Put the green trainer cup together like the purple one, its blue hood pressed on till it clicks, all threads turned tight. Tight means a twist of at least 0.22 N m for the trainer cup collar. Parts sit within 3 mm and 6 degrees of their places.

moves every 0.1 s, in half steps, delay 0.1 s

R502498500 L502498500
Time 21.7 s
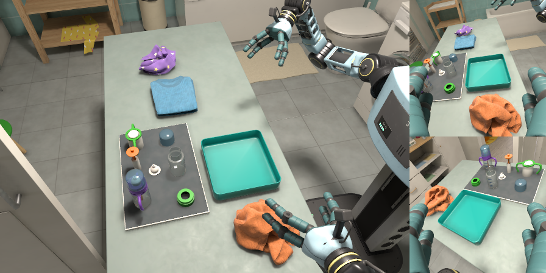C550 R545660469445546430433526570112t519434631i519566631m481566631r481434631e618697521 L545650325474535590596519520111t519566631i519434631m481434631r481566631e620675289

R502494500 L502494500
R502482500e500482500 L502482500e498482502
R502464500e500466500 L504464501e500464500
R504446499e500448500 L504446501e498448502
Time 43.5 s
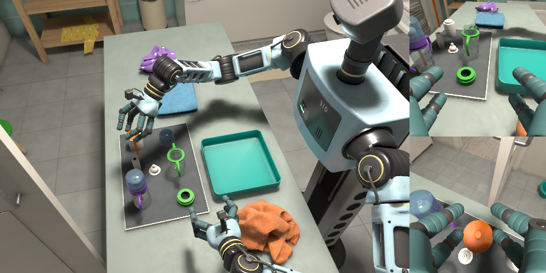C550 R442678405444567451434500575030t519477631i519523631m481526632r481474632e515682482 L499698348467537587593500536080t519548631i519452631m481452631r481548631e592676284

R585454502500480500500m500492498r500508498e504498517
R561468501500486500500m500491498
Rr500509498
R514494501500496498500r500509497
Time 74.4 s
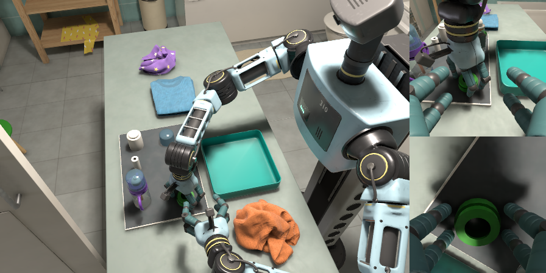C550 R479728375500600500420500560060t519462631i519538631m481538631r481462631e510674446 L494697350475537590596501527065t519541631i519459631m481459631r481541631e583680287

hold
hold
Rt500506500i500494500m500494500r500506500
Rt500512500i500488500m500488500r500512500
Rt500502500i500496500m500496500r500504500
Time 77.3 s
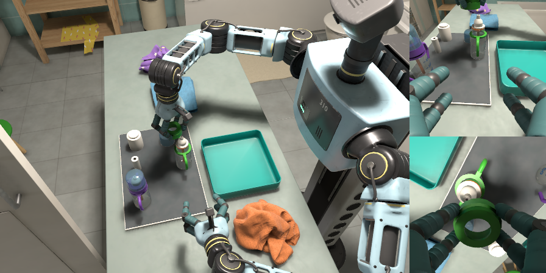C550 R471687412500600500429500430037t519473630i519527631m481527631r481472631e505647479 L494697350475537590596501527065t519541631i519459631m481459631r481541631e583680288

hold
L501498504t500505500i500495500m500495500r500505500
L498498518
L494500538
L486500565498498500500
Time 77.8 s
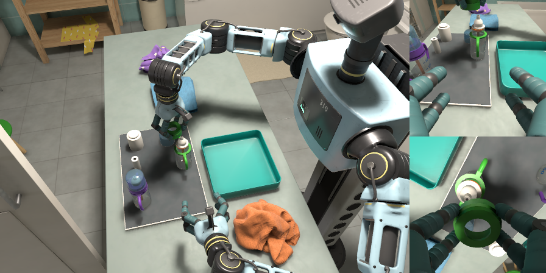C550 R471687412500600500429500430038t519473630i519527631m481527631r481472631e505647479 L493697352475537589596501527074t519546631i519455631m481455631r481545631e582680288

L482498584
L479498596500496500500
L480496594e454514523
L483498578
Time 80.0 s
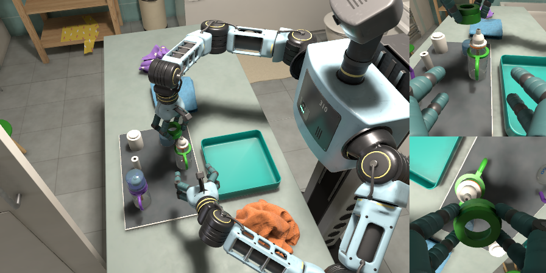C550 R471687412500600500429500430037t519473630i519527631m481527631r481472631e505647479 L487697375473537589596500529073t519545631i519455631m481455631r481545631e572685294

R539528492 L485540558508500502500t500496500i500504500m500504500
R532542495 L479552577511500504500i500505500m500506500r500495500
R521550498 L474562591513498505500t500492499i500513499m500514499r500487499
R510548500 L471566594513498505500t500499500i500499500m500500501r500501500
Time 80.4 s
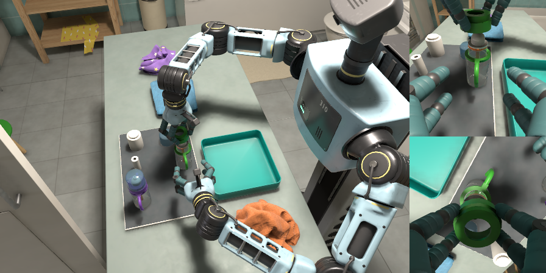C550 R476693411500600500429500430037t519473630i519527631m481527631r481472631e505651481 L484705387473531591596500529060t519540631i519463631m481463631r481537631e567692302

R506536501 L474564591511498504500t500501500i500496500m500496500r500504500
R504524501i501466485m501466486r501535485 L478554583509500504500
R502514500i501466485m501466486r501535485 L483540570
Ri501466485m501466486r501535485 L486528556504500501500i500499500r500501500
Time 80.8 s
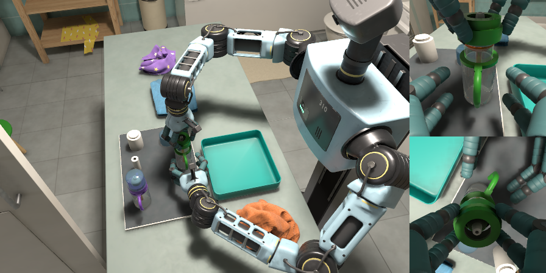C550 R477699411500600500429500430037t519473630i519527631m481527631r481472631e506653481 L479715401472525593596500528064t519540631i519460631m481460631r481540631e563698315

R502504500i501466485m501466486r501535485 L488518546
R502504500i501466485m501466486r501535485 L490512539500498500500
R502508500i501466485m501466486r501535485 L494506527
R502510500i501466485m501466486r501535485
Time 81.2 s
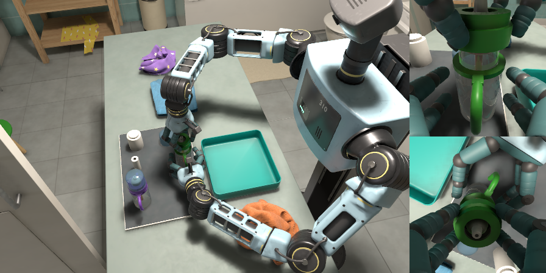C550 R477699411500600499429500430037t519473630i519527631m481527631r481472631e506653482 L477718408472524593596500529064t519541631i519459631m481459631r481541631e560700320

Ri501466485m501466486r501535485
Ri501466485m501466486r501535485
R502500498i501466485m501466486r501535485
Ri501466485m502466486r501535485
Ri502466485m502466486r501535485
Ri502466485m502466486r502535485
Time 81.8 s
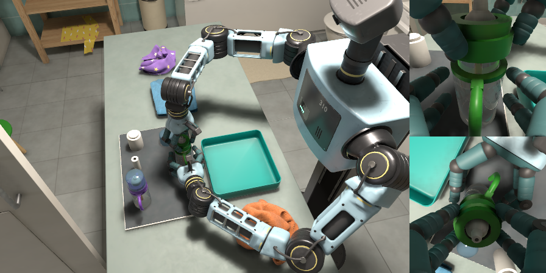C550 R477701411500600499429500430037t519473630i519527631m481527631r481472631e506654482 L477718409472524593596500529064t519541631i519459631m481459631r481541631e560700321

Ri502466485m502466486r502535485
R502500500i502466485m502466486r502535485 Lt500490500i500505500m500510500r500490500
R502504500t499520494i502466485m502466486r502535485
R502508500i502466485m502466486r502535485 Lt500495500i500505500m500505500r500495500
R502510500i502466485m502466486r502535485 Lt500501500i500505500r500496500
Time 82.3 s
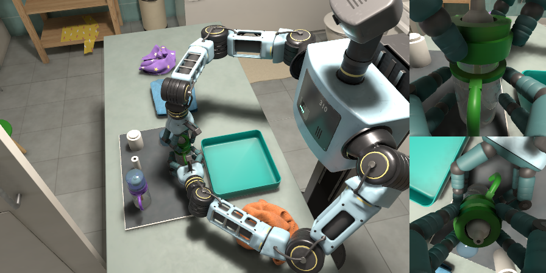C550 R477702411500600499429500430038t519473630i519527631m481527631r481472631e506654482 L477718409472524593596500529053t519534631i519464631m481466631r481533631e560700321

R502508500500512500500i502466485m502466486r502535485 Li500505500r500499500
R502504500500532500500i502466485m502466486r502535485 Lt500495499i500507499m500507499r500493499
R504500501500564500500t499521494i502466485m502466486r502535485 Lt500483497i500521496m500523495r500478495
R504500501500598500500i502466485m502466486r502535485 Lt500474492i500535488m500537487r500464487
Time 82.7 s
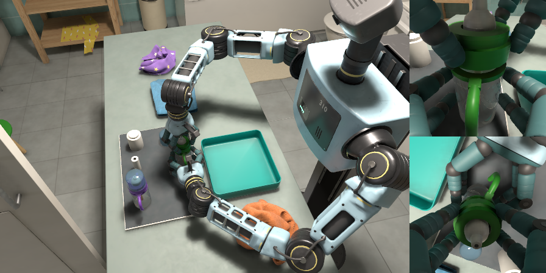C550 R477703411500600499418500442038t519473630i519527631m481528631r481473631e506655482 L477718409472525593596500529050t519533631i519466631m481467631r481532631e560700321

R504500501498622500500i502466485m502466486r502535485 Lt500472491i500540485m500541484r500460484
R504500499498632500500i502466485m502466486r502535484 Lt500474492i500538486m500538485r500463485
R504502499500636500500i502467486m502466487r502534485 Lt500476493i500535488m500536487r500466487
R504502499500636500500t499520494i502467486m502467487r502534485 Lt500478494i500533489m500534488r500468489
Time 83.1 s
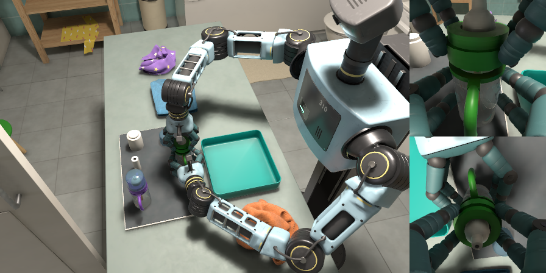C550 R477703411500600499401500513038t519473630i519527631m481528631r481473630e506656482 L477718409472525593596500529048t519532631i519467631m481468631r481531631e560700320

R504502501500636500500i502467486m502467487r502534486 Lt500479494i500531490m500532489r500470490
R504502501500636500500i502467486m502467487r502533486 Lm500531490
R504502501500638500500i502467486m502467487r502533486 Lt500480495i500530491r500471491
R504502499500638500500i502467486m502467487r502533486 Lm500530490
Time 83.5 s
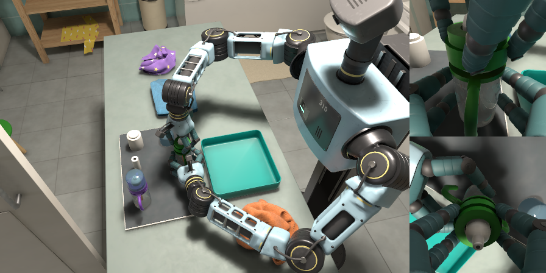C550 R477703411499600500433500575038t518473630i519527631m481528631r481473631e506656482 L477718409472525593596500529048t519532631i519467631m481468631r481531631e560700320

R504502499500638500500i502467486m502467487r502533486
R504502499500636500500i502467486m502467487r502533486e499500496
R504502499500636500500i502467486m502467487r502533486
R504502499500636500500i502467486m502467487r502533486
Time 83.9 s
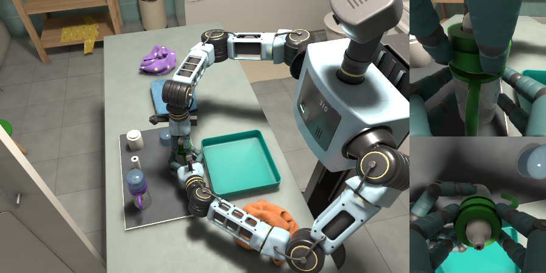C550 R477703411499600500519500598038t518473630i519527631m481528631r481473631e506657481 L477718409472525593596500529048t519532631i519467631m481468631r481531631e560699321

R504502499500638500500i502467486m502467487r502533485
R502502498500638500500i502467486m502467487r502534485
R502502498500636500500i502467486m502467487r502534485
R504502499500636500500i502467486m502467487r502534485
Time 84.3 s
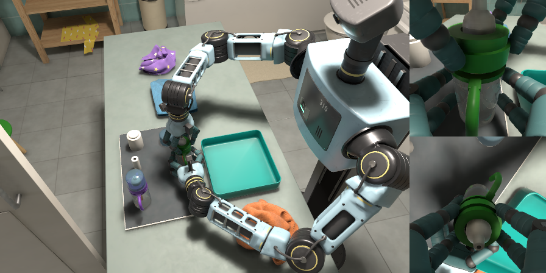C550 R477703411500600501585500553038t518473630i519527631m481528631r481473630e506658480 L477718409472525593596500529048t519532631i519467631m481468631r481531631e560699321

R504502499500636500500i502467486m502467487r502533486
R504502499500638500500i502467486m502467487r502533486
R502502498500638500500i502467486m502467487r502534486
R502502500500636500500i502467486m502467487r502534485
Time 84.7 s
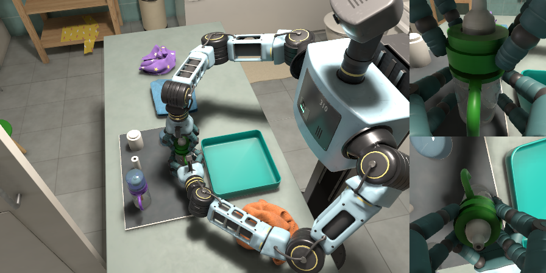C550 R477703411500600501599500485038t518473630i519527631m481528631r481473631e506659480 L477718409472525593596500529048t519532631i519467631m481468631r481531631e560699321

R502502500500636500500i502467486m502467487r502534485
R502502500500636500500i502467486m502467487r502533485
R502502498500638500500i502467486m502467487r502533486
R504502499500638500500i502467486m502467487r502533486
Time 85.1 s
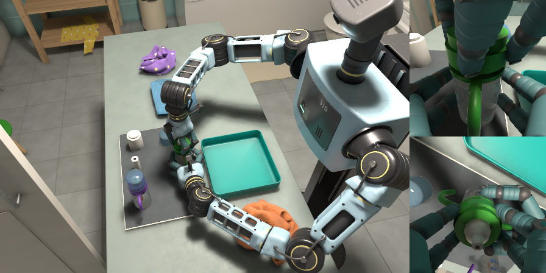C550 R477703411501600500557500418038t518473630i519527631m481528631r481473630e506661480 L477718409472525593596500529048t519532631i519467631m481468631r481531631e560699321

R502502500500612500500i502467486m502467487r502533486
R502502500500568500500i502467486m502467487r502533486
Ri502467486m502467487r502533486
R504502499500508500500i502467485m502467486r502533485
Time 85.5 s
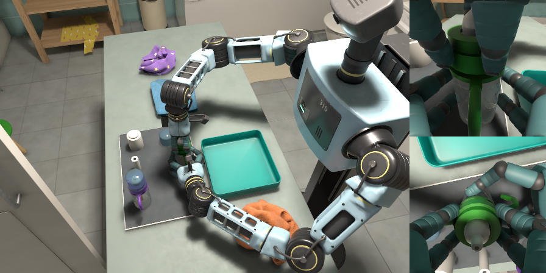C550 R477703411501600500500500400038t518473630i519527631m481528631r481473630e507663480 L477718409472525593596500529048t519532631i519467631m481468631r481531631e560699321

Ri502467485m502467486r502533485
Ri502467486m502467487r502533485
Rt500520494i502467485m502466486r502534485
R502498500500500500500i502467485m502466486r502534485
Ri502467485m502466486r502534485
Ri502467485m502466486r502534485
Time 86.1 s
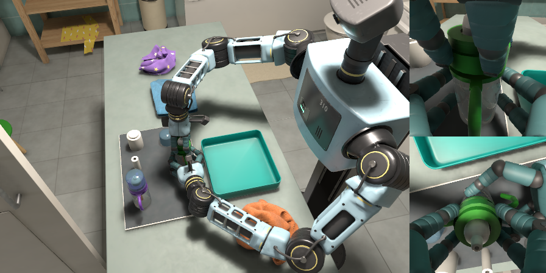C550 R477703411500600500499500400038t519473630i519527631m481528631r481473630e507663480 L477718409472525593596500529048t519532631i519467631m481468631r481531631e560699321

Ri502467485m502466486r502534485
Rt499512497i501479493m501479494r501522493
Rt500502499i500496499m500496499r500504499
Rt500498500i500502500m500502500r500498500
Rt500496500i500503500m500503500r500497500
Rt500492500i500508500m500507500r500493500
Rt500491500i500510500m500509500r500491500
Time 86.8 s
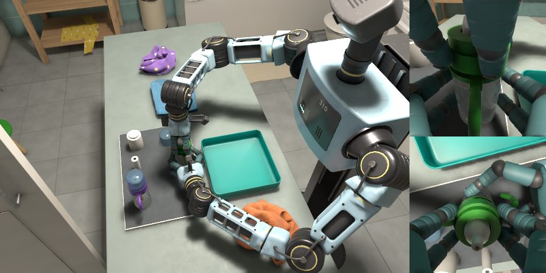C550 R477703411500600500499500400045t519469630i519530631m481531631r481469630e507663480 L477718409472525593596500529048t519532631i519467631m481468631r481531631e560699321

Rt500494500i500508500m500507500
Rt500498500i500503500m500503500r500496500 Lt500481495i500529491r500472491
R502500500500492500500t500500501
R502502500500470500500r500500501
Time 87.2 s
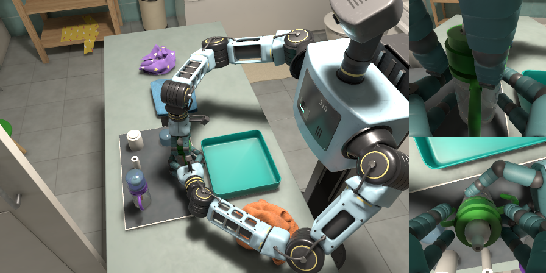C550 R477703411501600500500500400059t519462630i519538631m481538631r481462630e507663480 L477718409472525593596500529048t519532631i519467631m481468631r481531631e560699321

R502502500500442500500
R502500498500412500500
R504498499500390500500
R504498499500378500500
